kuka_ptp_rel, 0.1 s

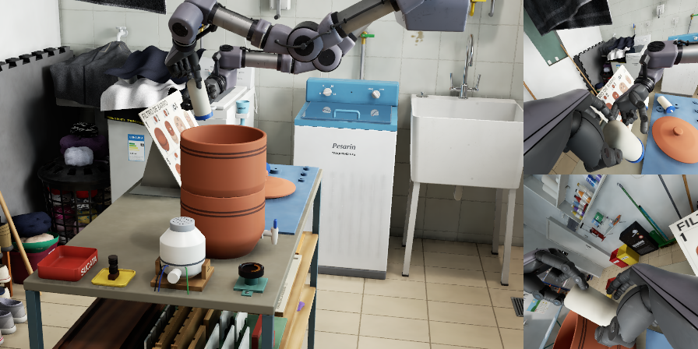R joints 36 -3 58 69 -70 22, 626 2 335, -27 96 -9, 92 23 -33, 56, tips 14 12 124, 24 83 126, 5 83 126, -12 43 57, -28 40 52. L joints 53 -11 57 30 -95 -30, 641 41 392, -29 -19 -94, -61 79 3, 26, tips 11 -18 124, 23 -73 125, 5 -45 63, -12 -43 56, -28 -39 51. Torso joints 743. Base. Camera 344 2094 754, 5 -96 -29, -100 -5 2

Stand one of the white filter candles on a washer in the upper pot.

R: PTP_REL {A1 -0.19, A2 1.69, A3 1.08, A4 0.74, A5 -0.96, A6 -0.01}
R: GRIP(69.0)
R: SET_index({index_x 0.3, index_y -1.1, index_z 1.1})
R: SET_middle({middle_x 0.0, middle_y -0.2, middle_z 1.0})
R: SET_ring({ring_x 0.1, ring_y -0.7, ring_z 1.0})
R: SET_little({little_x 0.1, little_y 0.6, little_z 2.0})
L: GRIP(11.2)
